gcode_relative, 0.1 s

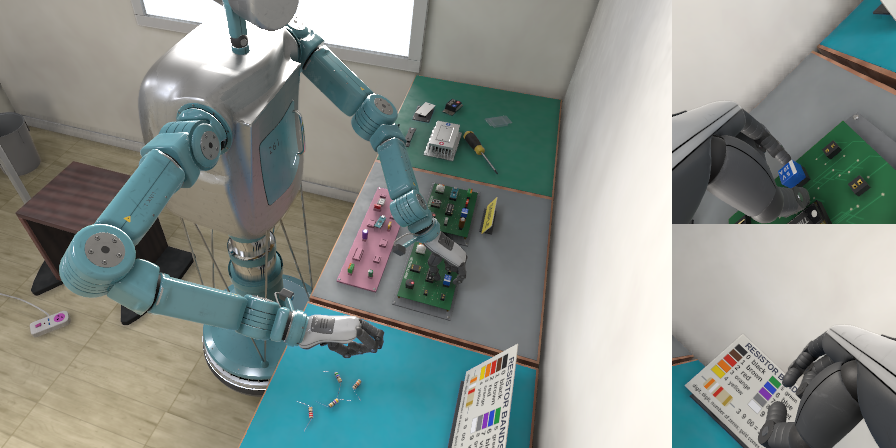R 482 -410 160, 61 10 -79, 78 14 61, 10, tips 17 29 107, 18 65 108, 6 43 74. L 585 -72 21, 6 0 -100, -100 0 -6, 16, tips 15 -26 124, 15 -71 125, 6 -44 69. Base. Camera 594 -904 1020, -23 66 -72, 94 33 0

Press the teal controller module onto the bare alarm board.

T2 G91 G1 X-0.1 Y0.0 Z0.4 A0.0 B0.0 C0.0 S15.5
